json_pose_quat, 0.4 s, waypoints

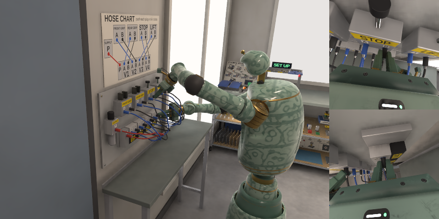R 640 63 201, 63 77 -12, 1 -16 -99, 12. L 640 120 343, 64 -1 -77, -1 -100 0, 12. Base. Camera -5 1480 773, 38 -87 -32, -91 -41 3
{"right": {"position": [0.640, 0.063, 0.201], "rotation": [0.613, -0.717, 0.213, -0.254], "gripper": 0.012}, "left": {"position": [0.640, 0.120, 0.343], "rotation": [0.003, 0.940, -0.003, 0.341], "gripper": 0.012}, "base": [0.000, 0.000, 0.000]}

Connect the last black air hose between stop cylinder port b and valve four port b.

{"right": {"position": [0.639, 0.062, 0.201], "gripper": 0.029}, "left": {"position": [0.640, 0.119, 0.344], "rotation": [0.003, 0.940, -0.003, 0.340], "gripper": 0.024}, "base": [-0.001, 0.000, 0.000]}
